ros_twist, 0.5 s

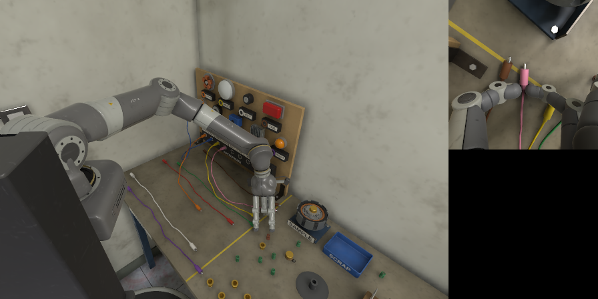R 310 -561 5, -17 -18 -97, -94 32 11, 6, tips 0 -15 157, 30 124 158, 0 14 160, -30 123 159. Base. Camera -367 -329 798, 82 -6 -58, -7 -100 0

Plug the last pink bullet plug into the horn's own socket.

twist: {linear: {x: 0.000, y: 0.000, z: 0.000}, angular: {x: 0.00, y: 0.00, z: 0.00}}
gripper: {position: 0.000}
thumb: {thumb_x: 0.000, thumb_y: 0.010, thumb_z: -0.004}
index: {index_x: 0.000, index_y: -0.009, index_z: 0.006}
middle: {middle_x: 0.000, middle_y: -0.014, middle_z: -0.005}
ring: {ring_x: 0.000, ring_y: -0.010, ring_z: 0.009}
cmd_vel: {linear: {x: 0.000, y: 0.000}, angular: {z: 0.000}}
